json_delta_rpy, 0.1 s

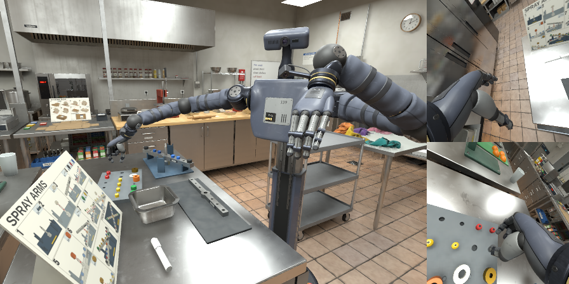R 504 -672 996, -1 1 -100, 56 -83 -1, 17, tips 15 24 124, 15 70 125, 6 43 74, -10 41 66, -22 39 60. L 563 237 1246, 0 0 -100, -100 0 0, 96, tips 15 12 123, 21 -106 124, 4 -106 125, -13 -107 122, -28 -104 102. Base. Camera 1100 383 1392, -77 -58 -26, -60 80 1

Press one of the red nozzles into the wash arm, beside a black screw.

{"right": {"position": {"x": 11.4, "y": 1.7, "z": -6.8}, "rotation": {"roll": -0.2, "pitch": -0.2, "yaw": -0.4}}}
